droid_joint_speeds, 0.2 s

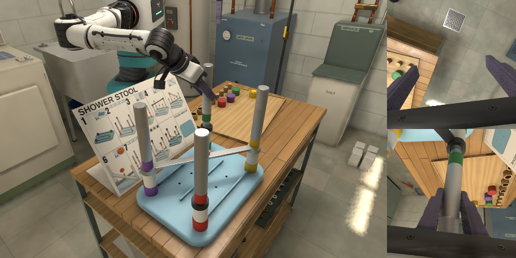R joints 76 97 -76 84 129 -71 -66, 439 -510 252, 45 48 -75, -73 68 0, 31. L joints -30 129 41 104 123 -86 36, 420 308 340, 0 0 -100, 0 100 0, 128. Torso joints 393. Base. Camera 504 -1269 618, -12 82 -55, 99 15 0

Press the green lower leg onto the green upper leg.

[-0.10, -0.01, -0.14, 0.01, 0.09, 0.19, -0.15, 1.00, 0.00, 0.01, 0.00, 0.00, 0.00, 0.00, 0.00, 0.00, 0.000, 0.000, 0.000, 0.00]
